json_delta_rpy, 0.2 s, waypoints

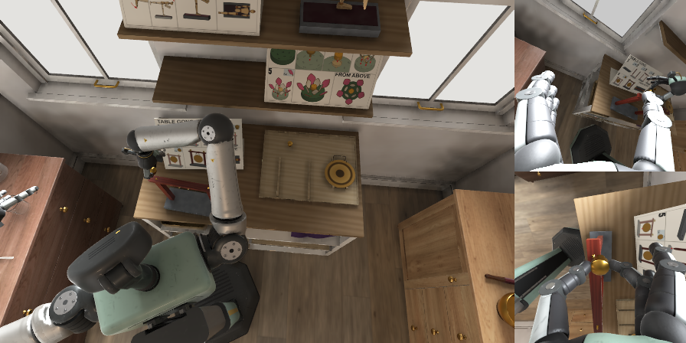R 509 -56 351, 2 14 -99, 85 -52 -6, 22, tips 0 -21 144, 23 78 145, 0 19 146, -23 78 145. L 522 364 504, 64 -51 -58, -31 -86 42, 126, tips 0 76 145, 23 -74 147, 0 -74 147, -23 -74 147. Base. Camera -118 -252 1479, 36 -16 -92, -41 -91 0

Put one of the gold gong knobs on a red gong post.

{"right": {"position": {"x": -12.9, "y": 13.1, "z": -0.8}, "rotation": {"roll": -7.2, "pitch": 0.7, "yaw": 11.0}, "grip": 0.06, "thumb": {"thumb_x": 0.0, "thumb_y": 13.9, "thumb_z": -5.2}, "index": {"index_x": 0.0, "index_y": 0.1, "index_z": -0.1}, "middle": {"middle_x": 0.0, "middle_y": -22.2, "middle_z": -9.1}, "ring": {"ring_x": 0.0, "ring_y": -0.2, "ring_z": 0.1}}, "left": {"position": {"x": -0.2, "y": 0.2, "z": 0.1}, "index": {"index_x": 0.0, "index_y": -0.1, "index_z": 0.0}, "middle": {"middle_x": 0.0, "middle_y": -0.1, "middle_z": 0.0}, "ring": {"ring_x": 0.0, "ring_y": -0.1, "ring_z": 0.0}}, "base": {"forward": 0.0, "left": 0.3, "turn_left": 0.0}}
